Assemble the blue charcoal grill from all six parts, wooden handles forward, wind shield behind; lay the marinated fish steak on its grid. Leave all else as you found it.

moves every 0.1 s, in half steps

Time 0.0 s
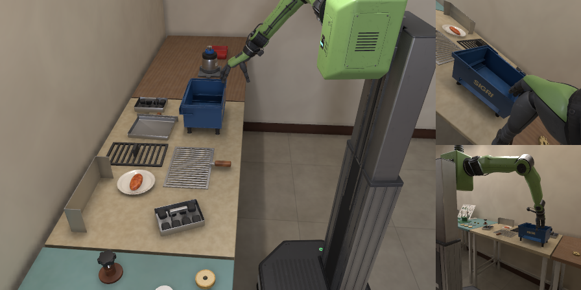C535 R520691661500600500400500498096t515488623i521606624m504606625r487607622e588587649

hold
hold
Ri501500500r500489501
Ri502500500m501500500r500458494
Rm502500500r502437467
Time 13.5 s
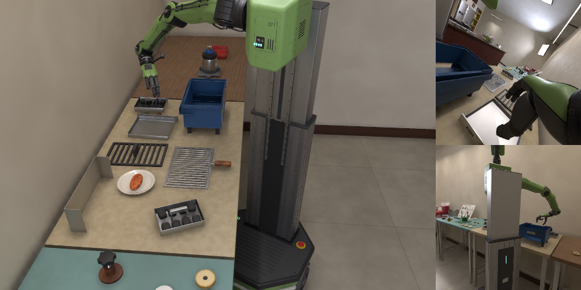C535 R428698642512594469521467408061t515509624i524585625m506585625r490540566e457613653

hold
R502510508498506505500
R502522519497510512500
R503532525498516519500
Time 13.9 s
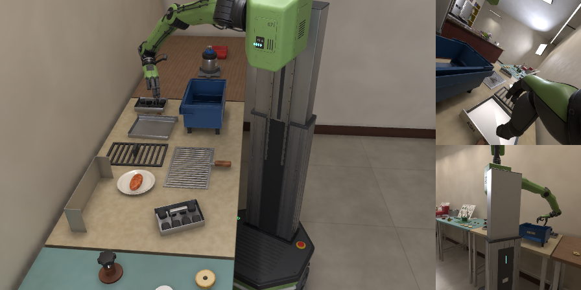C535 R428701645505594467519467408061t515509624i524585625m506585625r490540566e460615654

R503540525499518521500
R503552521502520519500
R502558513508520516500
R500554504510518511500
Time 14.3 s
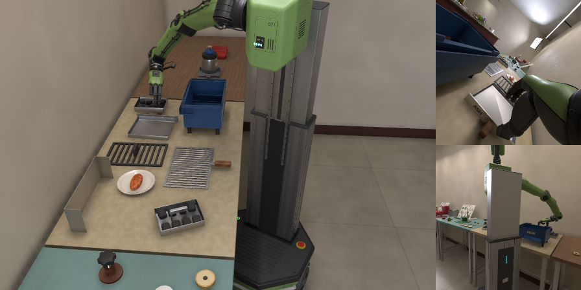C535 R427712649488595470509471405061t515509624i524585625m506585625r490540566e467623656

R499544498508512507500
R501526497504506505500
hold
hold
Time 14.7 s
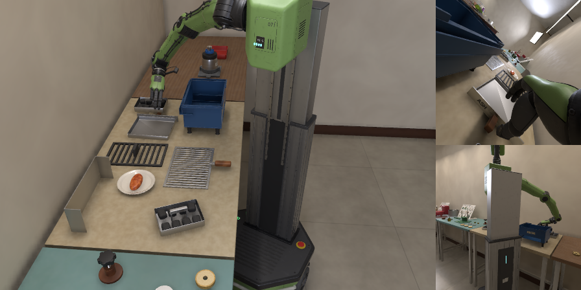C535 R427717648485595473506473404061t515509624i524585625m506585625r490540566e469625656

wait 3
R497500499
R497500499500500500500
hold
hold
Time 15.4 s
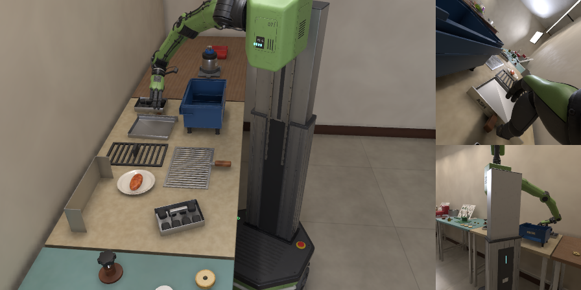C535 R427717648484595473506474404061t515509624i524585625m506585625r490540566e469625656

R499520498504506503500
R498540496507514505500
R497550495508516507500
R498548496508516507500
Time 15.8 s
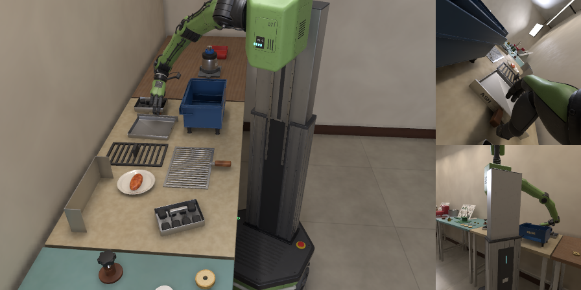C535 R426724648478595479498478402061t515509624i524585625m506585625r490540566e471629656

R498540496507514505500
R498532496504512505500t500504500i500496500m500496500
R499522498504508505500t500506500i500497500m500497500r500500499
R500516500t501520498i499490500m500491499r500500498
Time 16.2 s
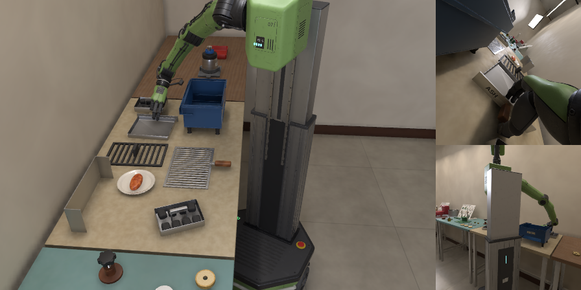C535 R426730648474595484492481402054t515513624i524582625m506582625r490540566e474633655

Rt500504500i500497500m500498500r500501500
Rt501515498i500492499m500492499r500500499
R498502496t503527493i499486497m500486497r500500497
R497502495t505540485i498479495m500480494r500500497
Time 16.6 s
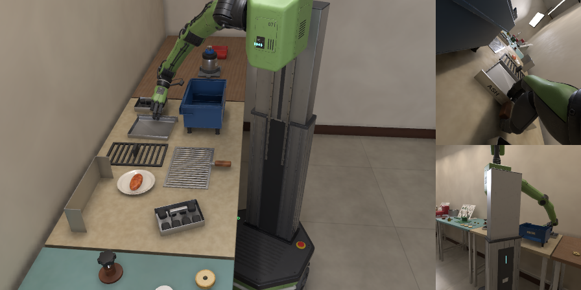C535 R426731648474595485491482402039t515521624i523576625m506576624r490540563e474633655

Rr500500497
Rt505541483i498477494m499478493r500500497
hold
Rr500501497
Rr500501497
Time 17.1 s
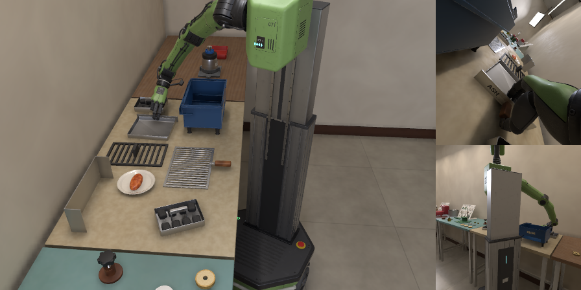C535 R426731648474595485491482402038t515522624i523575625m506575625r490541559e474633655

hold
R501494497497498499500
R499484498496494497500r500501499
R496468497494490496500
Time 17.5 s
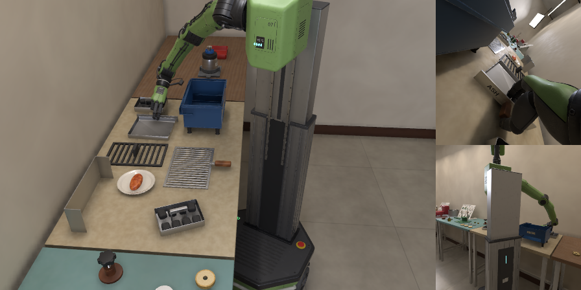C535 R426730648475595484493482402038t514522624i523575625m506576625r490542557e474632655

R496452495490484494500
R498446477488480494500
R494456445488476497500
R492468418485474501500
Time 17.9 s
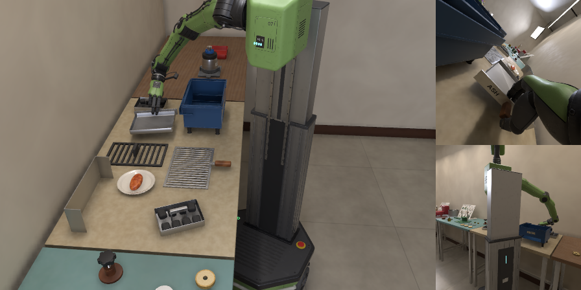C535 R425721642481595475505476403038t514522624i523575625m507576625r490542556e469626656

R492478400486474502500
R495484392488476503500
R500486389489478505500
R507486388492480506500
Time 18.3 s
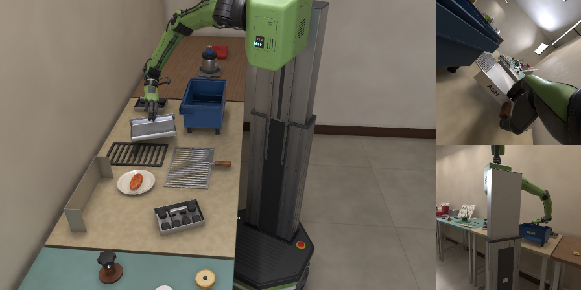C535 R424718620483592465523469408038t514522624i524575625m507576625r490542556e463621654

R511486388494480505500
R516484388496482506500
R521484390496486506500
R527482390499488507500
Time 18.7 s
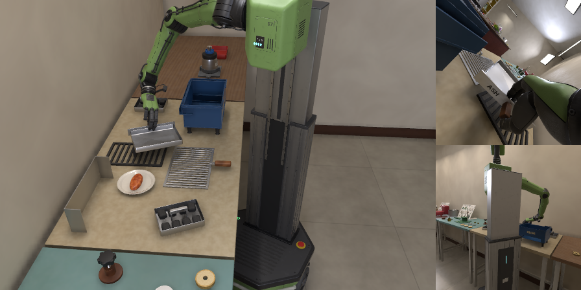C535 R427715596483591462536470412038t514522624i524575625m507576625r490542556e457617651

R532482391501492506500
R536480394502496508500
R541478396500502509500
R547474400499508507500
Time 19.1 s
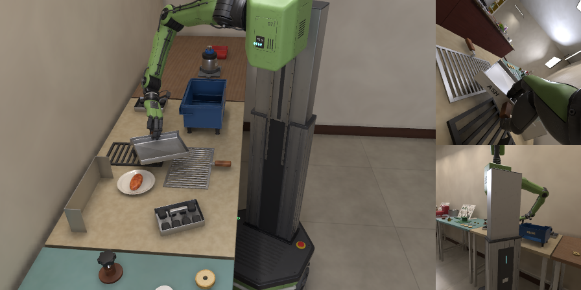C535 R434711574478591464540474412038t514522624i524575625m507576625r490542556e454615649

R554472408495516504500
R556468413495524503500t507541483m499477491r500501499
R559462419494528501500
R558454426493530499500
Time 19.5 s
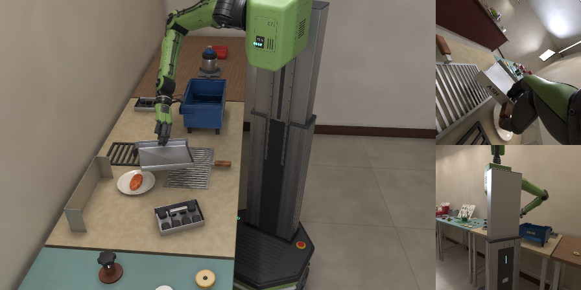C535 R445705556470590467526474407038t514522624i524575625m507576625r490543556e460623651

R556446431492532497500
R554438437490534494500
R553432444489534490500
R546434453488530488500
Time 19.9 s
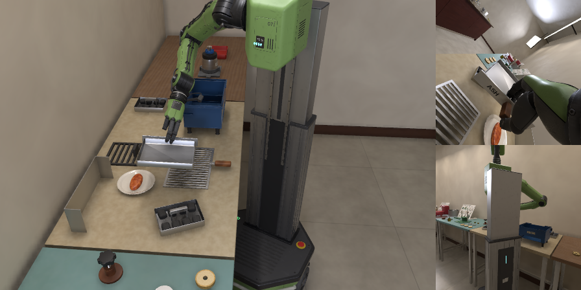C535 R456692543466589471501469405038t514522624i524575625m507576625r490543555e474638651

R535442468489524490500
R522460481492516493500e540544486
R511482490e514526491
Rt508541483e501516497
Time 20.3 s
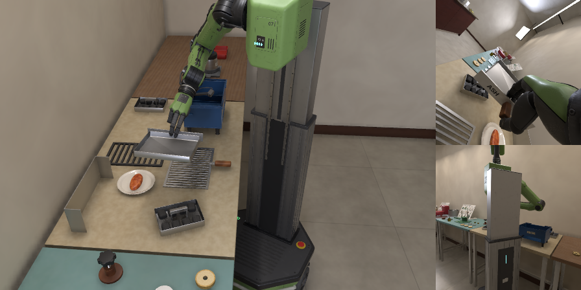C535 R461684539467590472487466407038t514522624i524575625m507575625r490543555e483646649

hold
hold
hold
R503498496496500502500 B500500499
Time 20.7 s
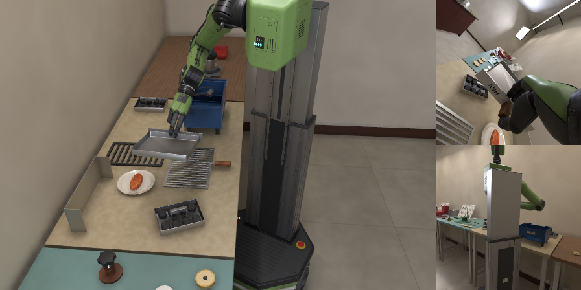C535 R461684539467590471488466407038t517522624i524575625m507575625r490543555e482645649

Re508508498 B500500493
Rt504541482e496510497 B501500484
Re486516498 B502500474
Re484516499 B502500466
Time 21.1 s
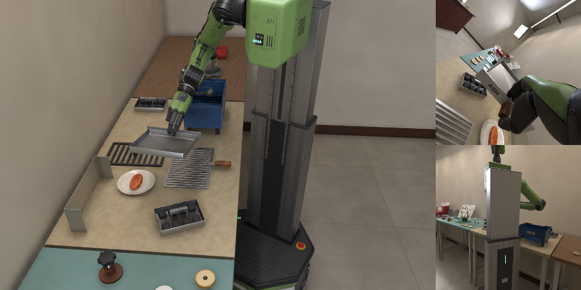C535 R459684542466590472484465408038t517522624i524575625m507575625r490543555e488645652

Re484516499 B502500458
Rt503541483e486516498 B503500450
Re487516500 B503500443
Re487516500 B504500437
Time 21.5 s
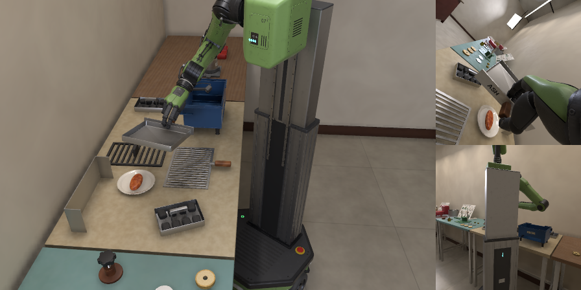C535 R454684555462590477472465411038t516522624i524575625m507575625r490543555e497645660

Re485516501 B504500432
Re485516501 B504500427
Re486516502 B504500422
Re486516502 B505500419
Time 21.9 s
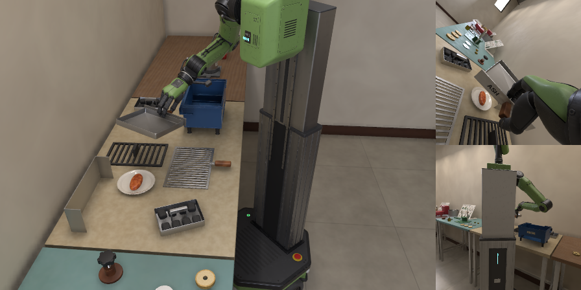C535 R449684576458590485454465419038t515522624i524575625m507575625r490543555e513645669

R501498497e487516504 B505500417
Re487516504 B505500415
Re487516504 B505500414
R501498497498502501500e487516506 B505500414
